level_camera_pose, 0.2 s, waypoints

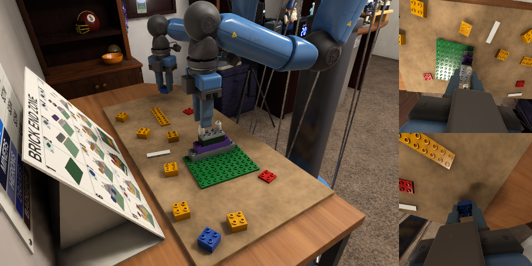R -148 386 942, 0 100 0, -90 0 43, 30. L -4 314 557, -3 100 -1, -41 0 91, 27. Base. Camera 446, -2 54 84, 100 4 0
R463596486500600500410500543030 L499579389497600499459500591027 B500500500

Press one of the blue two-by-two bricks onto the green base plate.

R468590476500600500412500548000 L504574380495600497455500589027
